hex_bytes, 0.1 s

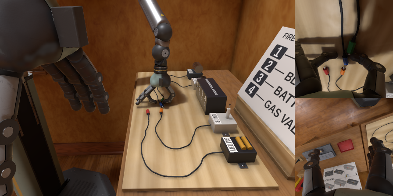R -110 137 187, 0 100 0, 27 0 96, 126, tips 0 -75 145, 23 74 147, 0 74 147, -23 74 147. L 43 447 813, -3 99 -10, 100 3 -2, 27, tips 0 23 129, 23 -102 129, 0 -21 130, -23 -102 129. Base. Camera 452, -2 46 89, 100 3 0

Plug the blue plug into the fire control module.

80080080080080080000080080080080080080080080080080080080080180080C800800800C96800800800800800800800800800800800800800800800
